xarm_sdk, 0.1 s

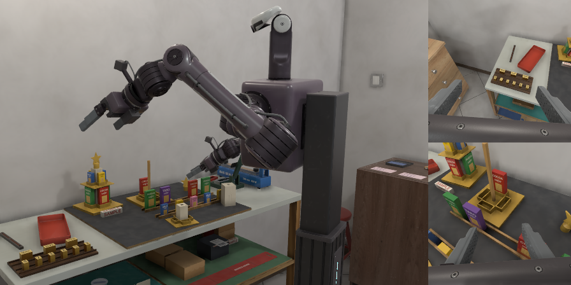R 542 -217 145, 78 30 -56, 36 -93 0, 65. L 322 504 468, 80 7 -60, 1 -99 -11, 110. Base. Camera -529 1318 653, 52 -83 -19, -85 -53 1
right.set_servo_cartesian([541.6, -217.1, 144.8, 179.7, -56.1, 21.2])
right.set_gripper_position(502)
left.set_servo_cartesian([322.4, 503.6, 468.4, -169.8, -52.6, -7.7])
left.set_gripper_position(850)
base.move(0.0, 0.0, 0.0)

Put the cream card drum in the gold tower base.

right.set_servo_cartesian([498.8, -244.2, 138.2, 179.7, -56.1, 29.2])
left.set_servo_cartesian([322.5, 503.3, 468.6, -169.7, -52.5, -7.7])
base.move(-0.1, -0.1, 0.0)
